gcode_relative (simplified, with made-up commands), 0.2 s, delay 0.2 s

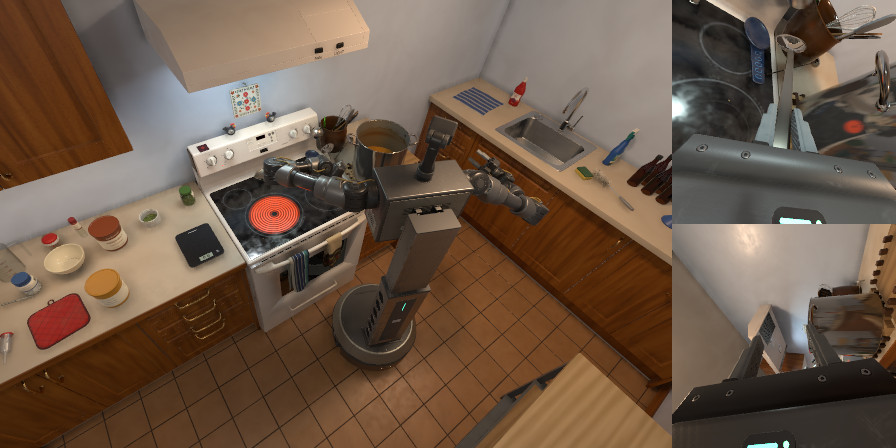R 418 -533 1174, 70 64 32, 28 16 -95, 60. L 531 212 1091, 80 -23 -56, 9 -87 49, 21. Base. Camera -791 603 2302, 60 -20 -78, -22 -97 7

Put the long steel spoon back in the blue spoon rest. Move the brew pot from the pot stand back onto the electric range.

T2 G91 G1 X19.8 Y-9.0 Z-33.3 A9.0 B-3.7 C6.2 S0.0
